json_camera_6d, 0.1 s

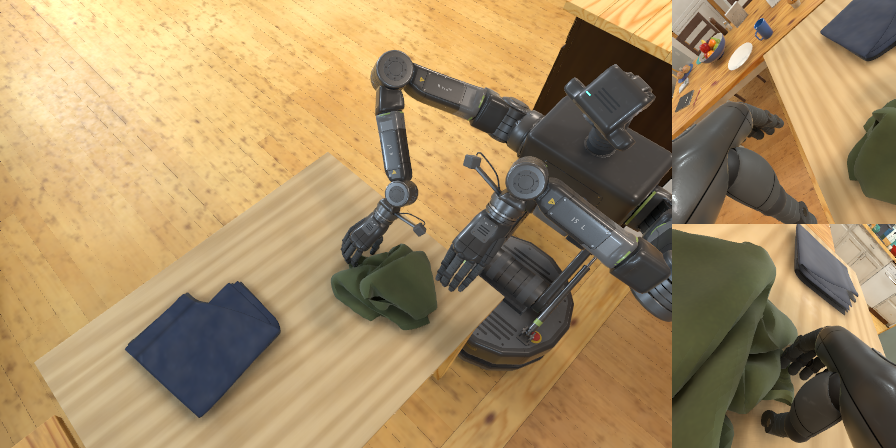R 76 91 1345, -8 58 81, -81 44 -40, 51, tips 15 14 124, 21 79 126, 4 79 126, -12 80 122, -27 81 109. L 255 74 993, 1 53 85, 72 -59 36, 96, tips 15 12 123, 21 -106 124, 4 -106 125, -13 -107 122, -28 -104 102. Base. Camera 1965, -1 -53 -85
{"right": {"position": [0.076, 0.091, 1.345], "rotation": [0.585, 0.686, -0.434, -0.807, 0.437, -0.397], "gripper": 0.051, "thumb": [0.015, 0.014, 0.124], "index": [0.021, 0.079, 0.126], "middle": [0.004, 0.079, 0.126], "ring": [-0.012, 0.080, 0.122], "little": [-0.027, 0.081, 0.109]}, "left": {"position": [0.255, 0.074, 0.993], "rotation": [-0.689, -0.610, 0.391, 0.724, -0.586, 0.363], "gripper": 0.096, "thumb": [0.015, 0.012, 0.123], "index": [0.021, -0.106, 0.124], "middle": [0.004, -0.106, 0.125], "ring": [-0.013, -0.107, 0.122], "little": [-0.028, -0.104, 0.102]}, "base": [0.000, 0.000, 0.000]}

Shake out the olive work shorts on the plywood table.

{"right": {"position": [0.077, 0.094, 1.351], "rotation": [0.584, 0.686, -0.433, -0.808, 0.439, -0.393], "gripper": 0.050, "thumb": [0.015, 0.014, 0.124], "index": [0.021, 0.080, 0.126], "middle": [0.004, 0.080, 0.125], "ring": [-0.012, 0.080, 0.122], "little": [-0.027, 0.081, 0.109]}, "left": {"position": [0.255, 0.074, 0.993], "rotation": [-0.689, -0.611, 0.390, 0.724, -0.586, 0.363], "gripper": 0.096, "thumb": [0.015, 0.012, 0.123], "index": [0.021, -0.106, 0.124], "middle": [0.004, -0.106, 0.125], "ring": [-0.013, -0.107, 0.122], "little": [-0.028, -0.104, 0.102]}, "base": [0.000, 0.000, 0.000]}
